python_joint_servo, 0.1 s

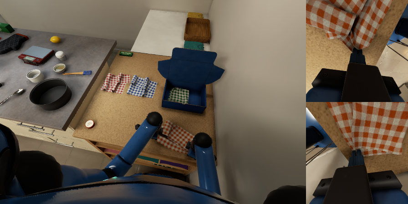R joints -7 -19 117 0 -99 -62, 317 -187 13, 0 0 -100, 93 -36 0, 2. L joints -31 0 104 0 -104 -64, 385 36 35, 0 0 -100, -100 8 0, 2. Torso joints 717. Base. Head 7 56. Camera 101 9 831, 55 7 -83, 12 -99 0
right.servo_j([-0.121, -0.327, 2.049, 0.001, -1.720, -1.084])
right.gripper.move(0.002)
left.servo_j([-0.535, -0.001, 1.814, -0.004, -1.814, -1.118])
left.gripper.move(0.002)
torso.move(0.717)
base.move(0.000, 0.000, 0.000)
head.move(0.120, 0.979)

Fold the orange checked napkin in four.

right.servo_j([-0.120, -0.326, 2.049, 0.001, -1.722, -1.089])
right.gripper.move(0.004)
left.servo_j([-0.534, 0.001, 1.815, -0.004, -1.817, -1.128])
